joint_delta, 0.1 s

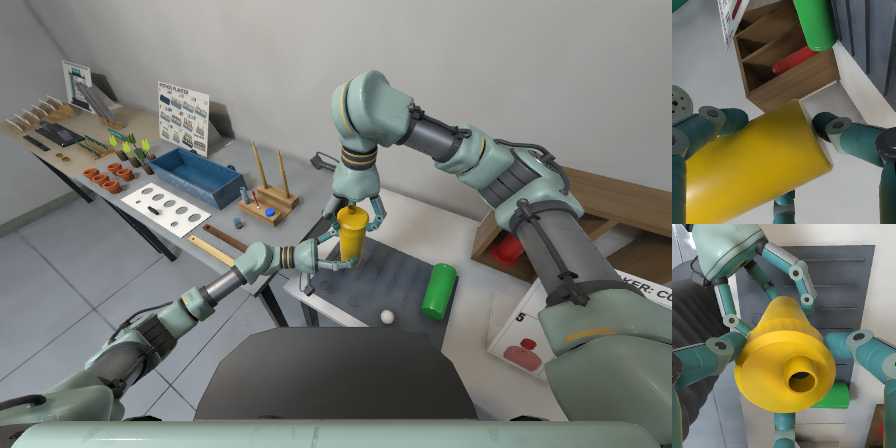R joints 85 17 -68 105 146 -143 -156, 449 -36 1077, 2 1 -100, 48 -88 0, 64, tips 0 -39 146, 35 21 146, -35 21 146. L joints 29 30 -51 94 141 -47 -75, 447 -40 939, 7 -100 0, 0 0 -100, 57, tips 0 32 146, 33 -19 146, -34 -19 146. Torso joints 411. Base. Head 0 48. Camera 105 1 1444, 67 0 -75, 0 -100 0

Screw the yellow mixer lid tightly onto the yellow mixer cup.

R502498485491508497500485t500527490i464480483m536478482 L501500499502497502501485t500494498i466508486m535507487 B500500500 E501500
